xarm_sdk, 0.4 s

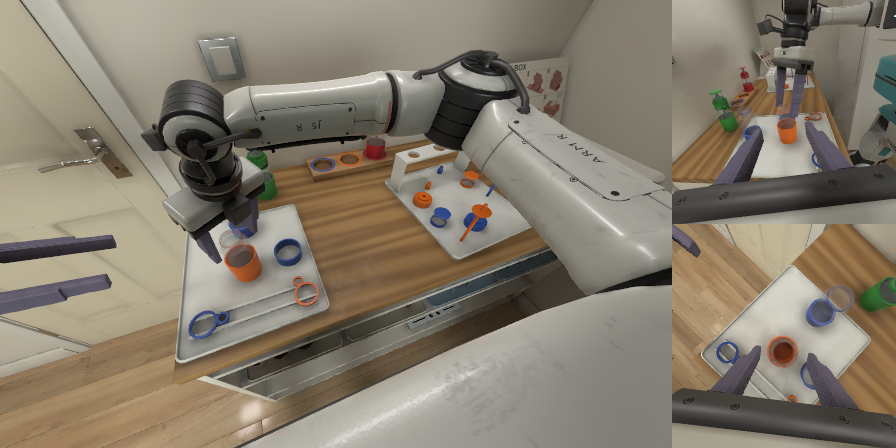R 464 70 988, 22 17 -96, 58 -81 -1, 78. L 444 252 1041, 14 -94 -32, -99 -15 0, 72. Base. Head -20 49. Camera 143 -27 1341, 62 -23 -75, -34 -94 0
right.set_servo_cartesian([463.5, 70.1, 988.3, -179.4, -16.0, 35.6])
right.set_gripper_position(519)
left.set_servo_cartesian([444.3, 252.0, 1040.7, 179.5, -71.4, -81.1])
left.set_gripper_position(478)
base.move(0.0, 0.0, 0.0)
head.move(-20.1, 48.7)

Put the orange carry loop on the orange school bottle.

right.set_servo_cartesian([410.3, 14.0, 989.0, -180.0, -10.9, 40.1])
right.set_gripper_position(453)
left.set_servo_cartesian([451.9, 203.1, 1021.3, 179.5, -71.5, -81.0])
base.move(0.0, 0.1, 0.0)
